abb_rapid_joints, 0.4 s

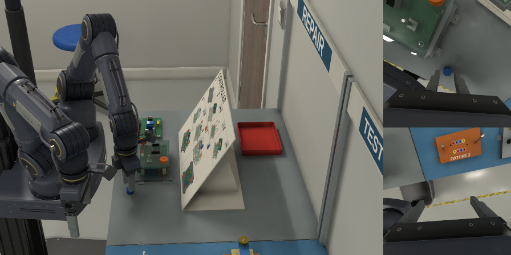R joints 30 -8 -13 96 -17 78 -41, 251 -497 1065, 0 0 -100, 0 -100 0, 110. L joints -58 51 -3 97 -11 50 95, 302 -152 887, 0 0 -100, 51 -86 0, 34. Torso joints 481. Base. Camera 596 -1493 2002, -6 83 -55, 100 7 0
T_ROB_R: MoveAbsJ [29.9,-7.9,-12.8,96.2,-16.7,77.9,-41.2], vmax, fine, tool0;
T_ROB_R: g_MoveTo 110.0;
T_ROB_L: MoveAbsJ [-58.5,50.6,-3.2,96.6,-11.5,50.0,95.5], vmax, fine, tool0;
T_ROB_L: g_MoveTo 33.5;
Set_torso [481.1];
Set_base [0.0,0.0,0.0];

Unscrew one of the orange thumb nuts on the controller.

T_ROB_L: MoveAbsJ [-49.7,45.8,9.4,95.6,-20.7,57.7,54.2], vmax, fine, tool0;
T_ROB_L: g_MoveTo 37.5;
Set_base [0.2,-0.2,0.0];
